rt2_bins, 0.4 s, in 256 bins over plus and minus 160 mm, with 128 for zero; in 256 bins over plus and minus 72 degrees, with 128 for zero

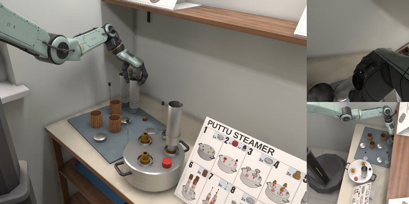R 497 -596 196, 0 0 -100, -50 -86 0, 41, tips 19 27 148, 30 87 150, 7 88 149, -13 48 75. Base. Camera -641 -213 752, 80 -35 -49, -38 -92 3

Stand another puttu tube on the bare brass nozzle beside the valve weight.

0 117 130 157 128 128 129 196 128 128 128 128 128 128 128 128 128 128 129 126 128 128 128
